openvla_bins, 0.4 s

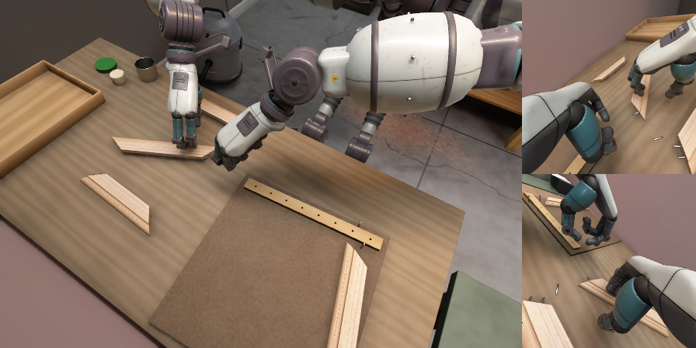R -173 -108 792, -4 59 81, -10 80 -59, 53, tips 21 21 153, 29 94 155, 5 94 154. L -47 -42 714, -2 37 93, 82 -52 23, 3, tips 24 -41 133, 26 -76 135, 9 -54 93. Base. Camera 640, 3 -56 -83

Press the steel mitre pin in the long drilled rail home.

128 135 138 128 128 128 112 128 128 128 128 128 128 128 128 128 128 128 128 128 128 128 7 128 128 128 128 128 128 128 128 128 128 128 128
